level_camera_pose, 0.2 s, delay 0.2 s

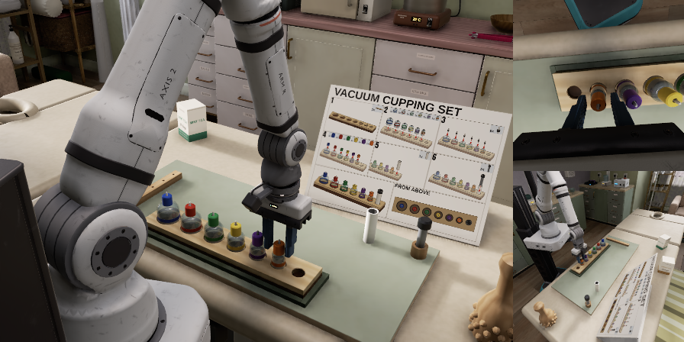R 49 606 793, 0 100 0, -83 0 55, 37. Base. Camera 698, 0 48 88, 100 -1 0
R512652448500600500417500555037 B500500500

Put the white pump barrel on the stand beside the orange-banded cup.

R512649448500600500417500555037
